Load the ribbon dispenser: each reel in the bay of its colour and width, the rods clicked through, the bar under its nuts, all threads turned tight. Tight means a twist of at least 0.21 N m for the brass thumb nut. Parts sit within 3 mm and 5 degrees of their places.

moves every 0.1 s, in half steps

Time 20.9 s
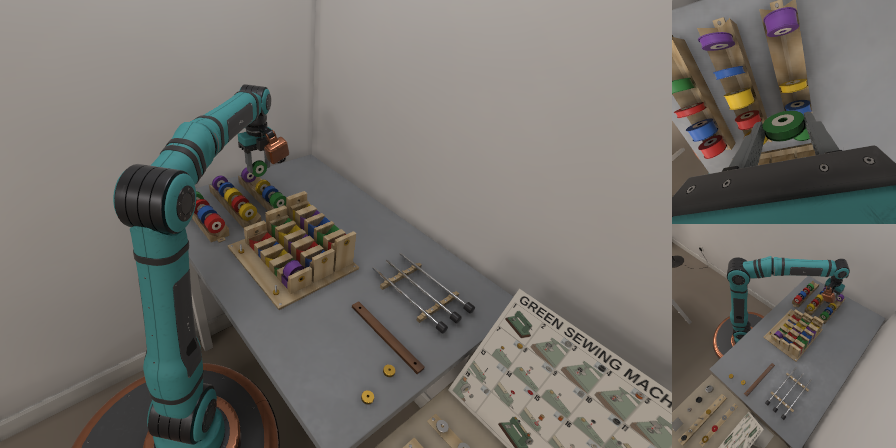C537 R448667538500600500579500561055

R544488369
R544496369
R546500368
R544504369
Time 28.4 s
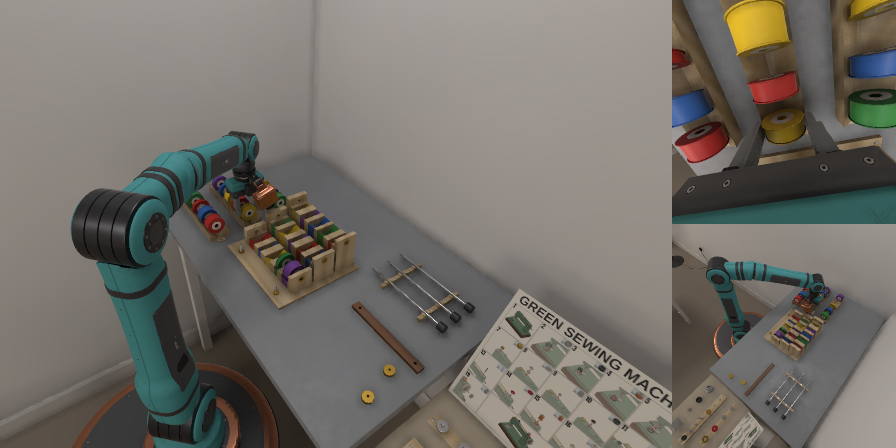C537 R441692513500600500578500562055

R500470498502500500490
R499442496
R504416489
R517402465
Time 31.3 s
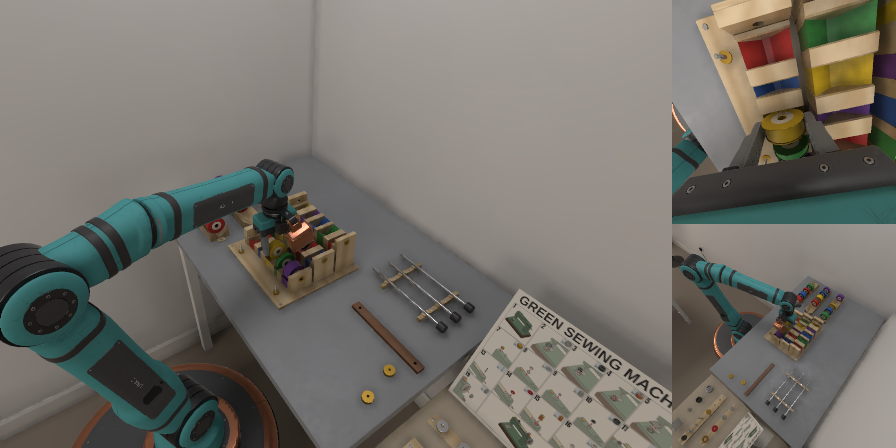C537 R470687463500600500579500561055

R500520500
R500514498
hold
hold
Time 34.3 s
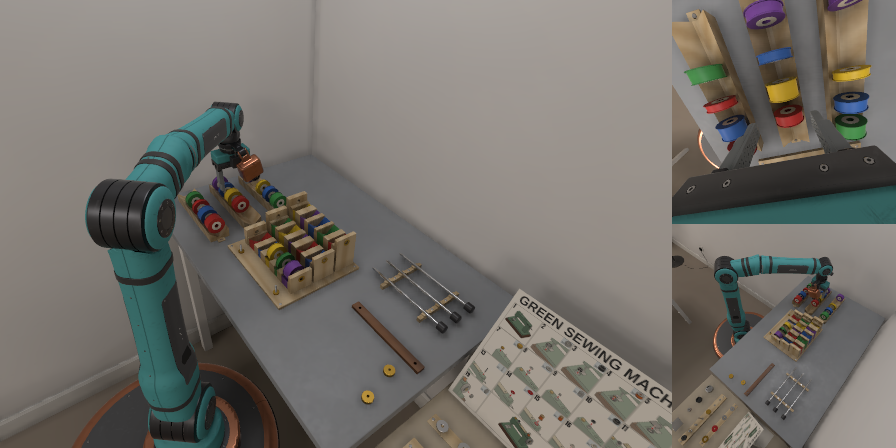C537 R427676528501600500579500561072

R435520593
R447520576
R464518549
R481516525
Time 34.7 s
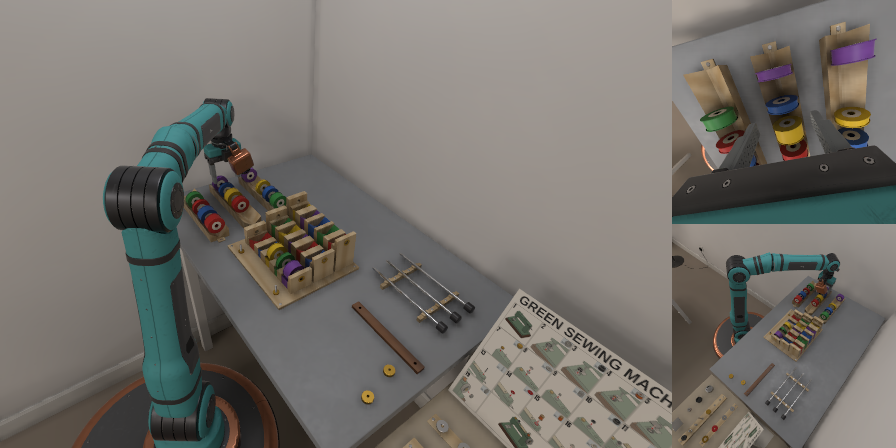C537 R418680542501600500579500561072

R492508508
hold
hold
hold
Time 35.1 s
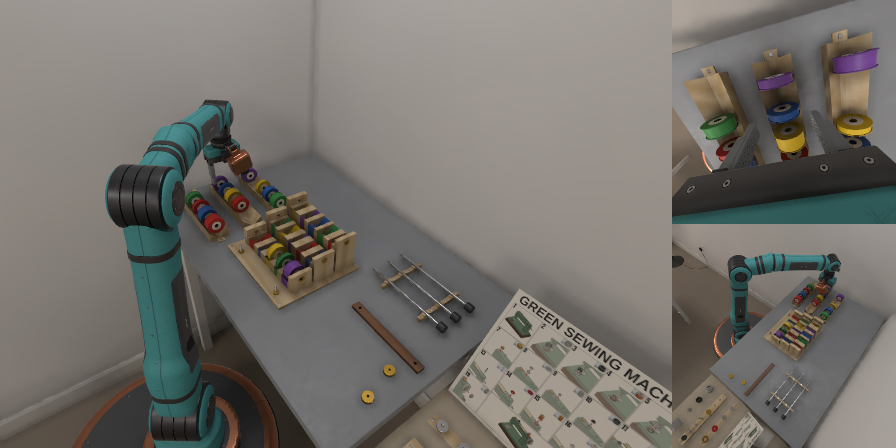C537 R417681544500600500579500561072

R498510498
R498524498500498500500
R498542498
R497554497
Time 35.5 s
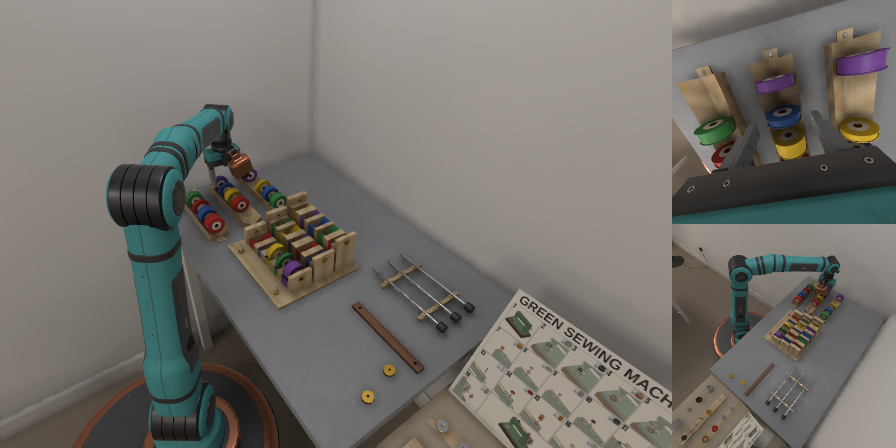C537 R417686544500600500579500562072

R497548497
R497534497
R500516498
R500506498
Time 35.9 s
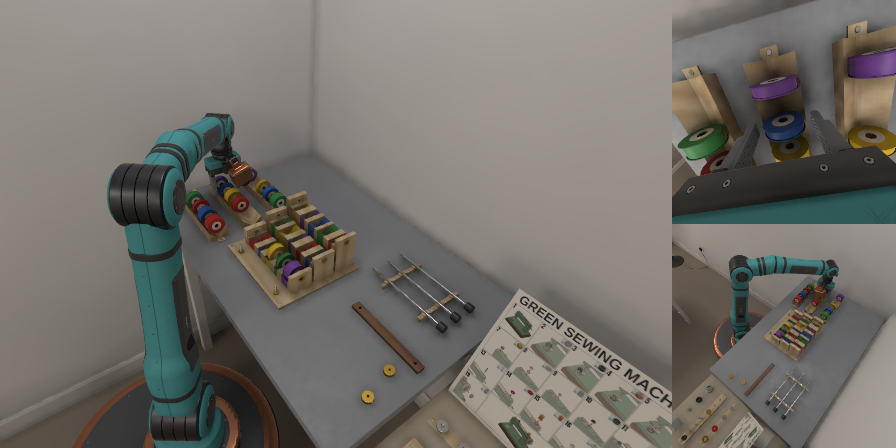C537 R417692544500600500578500562072

hold
R498498498500500500476
hold
hold
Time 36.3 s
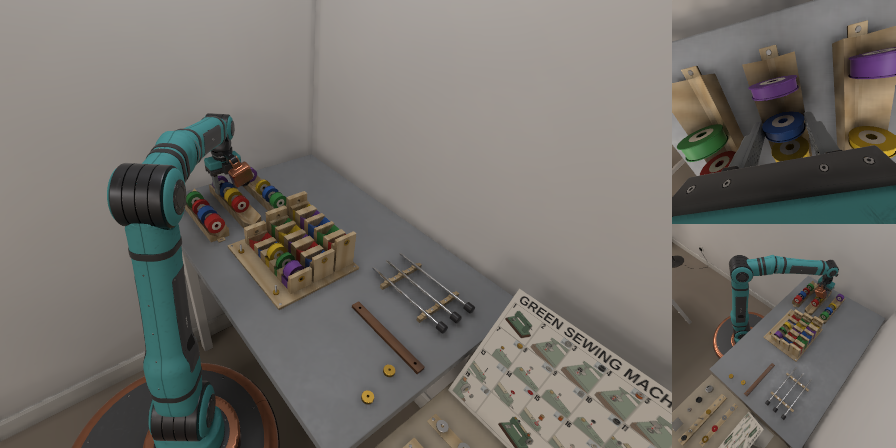C537 R417692544500600500579500562055

hold
R500494498
R500484498
R499468496500500500490
R501440494
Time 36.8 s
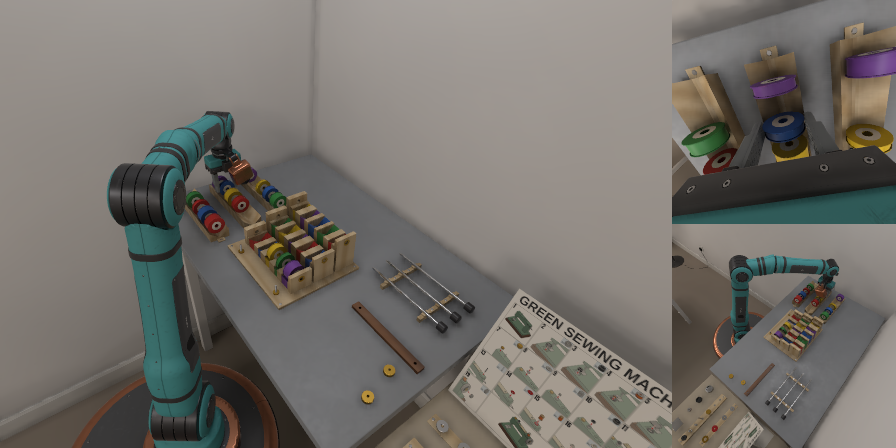C537 R417689544500600500579500562055

R505414487
R519400467
R538402440
R554426412
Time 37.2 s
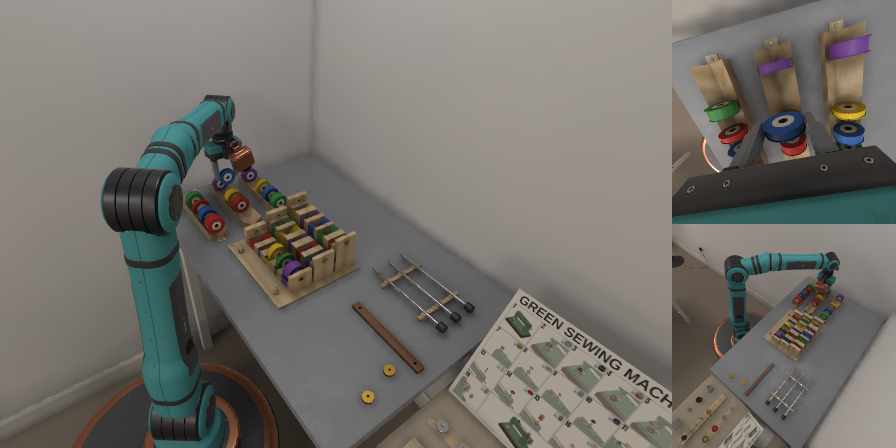C537 R421674538500600500578500562055

R566454393
R572480383
R575498380
R575506380
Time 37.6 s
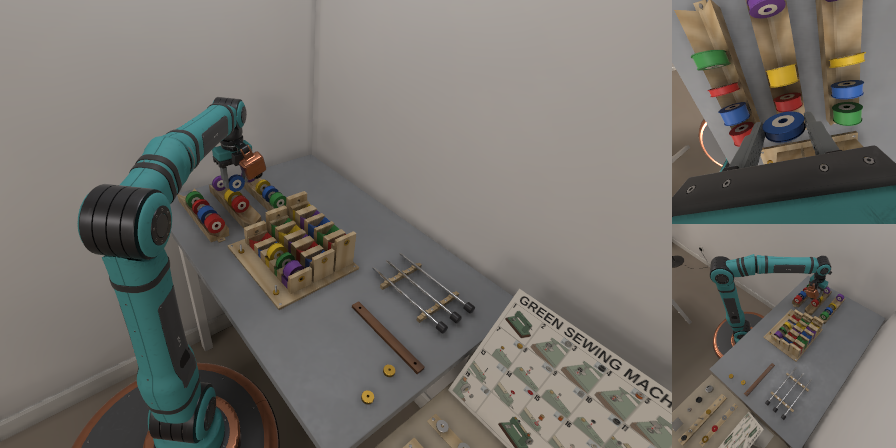C537 R433671519499600500578500562055

R575510380
R577510378
R577510378
R577512378
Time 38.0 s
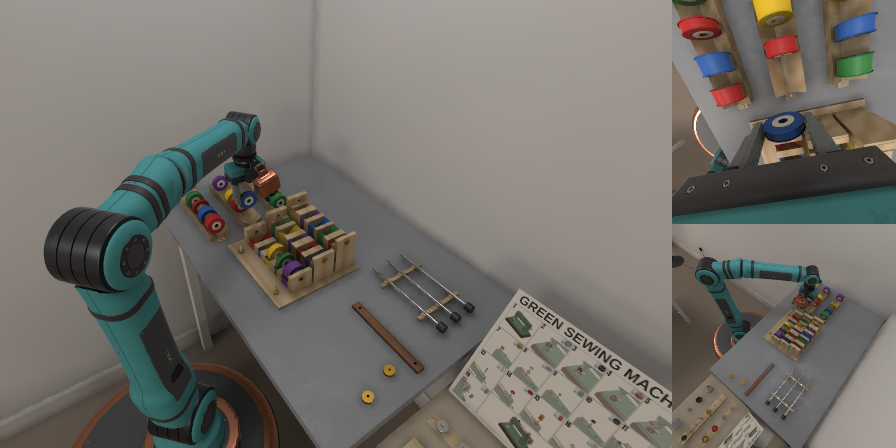C537 R444672501499600500578500562055

R575514380
R575516380
R572520385497500497500
R562526402
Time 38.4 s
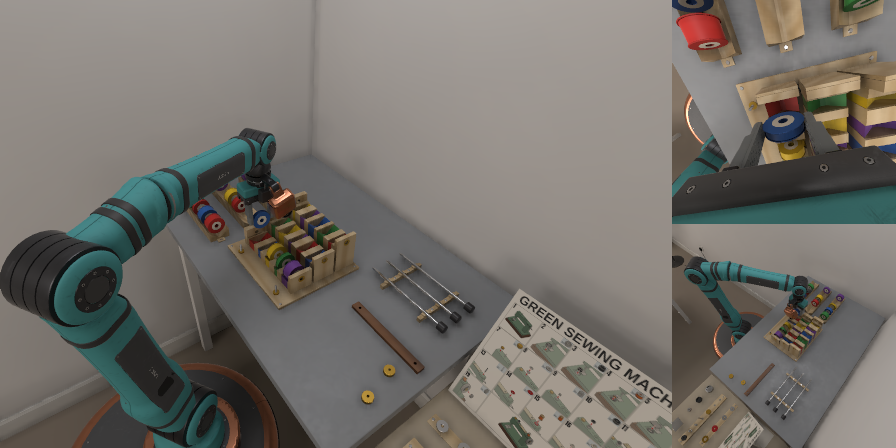C537 R458676479500600500578500562055

R548532423
R529532455
R513528476
hold
